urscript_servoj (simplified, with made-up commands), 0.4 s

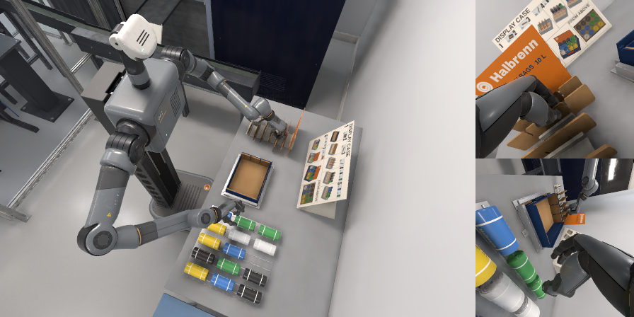R joints 3 83 -52 121 -3 -4 5, 468 -240 137, 65 -8 -76, 12 99 -1, 50, tips 17 14 124, 27 80 125, 6 80 125, -13 41 67. L joints 3 44 -30 97 19 -37 31, 565 290 51, 12 -2 -99, -98 15 -12, 0, tips 16 -40 123, 24 -54 125, 6 -53 124, -13 -41 63. Torso joints 803. Base. Camera 535 -560 1275, -11 47 -88, 97 26 2
right: servoj([0.0588, 1.4497, -0.8995, 2.1040, -0.0599, -0.0783, 0.0870])
right: rq_move(121)
right: set_thumb([0.017, 0.014, 0.124])
right: set_index([0.027, 0.080, 0.125])
right: set_middle([0.006, 0.080, 0.125])
right: set_ring([-0.013, 0.041, 0.067])
left: servoj([0.0565, 0.7655, -0.5212, 1.6852, 0.3258, -0.6510, 0.5414])
left: rq_move(255)
left: set_thumb([0.016, -0.040, 0.123])
left: set_index([0.024, -0.054, 0.125])
left: set_middle([0.006, -0.053, 0.124])
left: set_ring([-0.013, -0.041, 0.063])
set_torso([0.803])
set_base([0.000, 0.000, 0.0000])

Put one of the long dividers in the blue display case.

right: servoj([0.0570, 1.4423, -0.9005, 2.0973, -0.0624, -0.0769, 0.0837])
right: rq_move(122)
right: set_thumb([0.017, 0.013, 0.124])
left: servoj([0.0567, 0.8196, -0.5098, 1.7677, 0.3535, -0.7033, 0.5664])
left: set_thumb([0.021, -0.073, 0.107])
left: set_index([0.023, -0.036, 0.117])
left: set_middle([0.006, -0.039, 0.116])
left: set_ring([-0.013, -0.041, 0.060])
set_torso([0.805])
set_base([0.000, 0.000, -0.0002])
